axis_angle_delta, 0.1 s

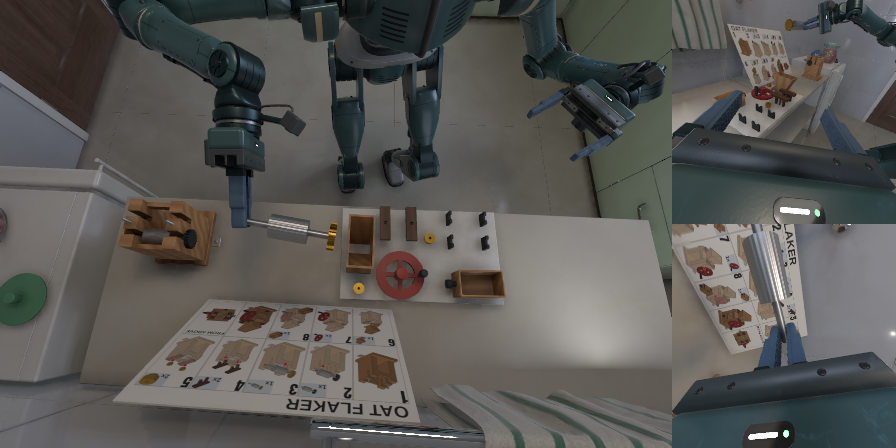R 516 -377 305, 92 -14 -37, 36 -5 93, 9. L 389 218 190, 35 -93 -7, -93 -34 -10, 110. Base. Camera 673 -250 739, -29 2 -96, 14 99 -2

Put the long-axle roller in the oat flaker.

right position: -1.5 -4.9 -0.7; rotation: 0.25 -0.92 -0.30 1.7; gripper: 0.0
left position: 0.0 0.0 0.0
base: 0.0 0.0 0.0
